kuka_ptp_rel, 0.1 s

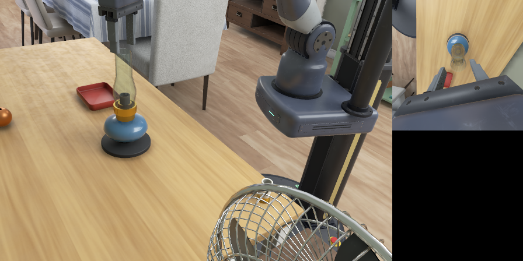R joints -11 43 50 0 87 46, 612 106 1050, 0 0 -100, 58 82 0, 60. Torso joints 480. Base. Camera 647 926 1346, -23 -81 -55, -97 22 8

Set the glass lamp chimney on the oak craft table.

PTP_REL {A1 0.01, A2 0.45, A3 1.67, A4 0.00, A5 -2.12, A6 -0.02}
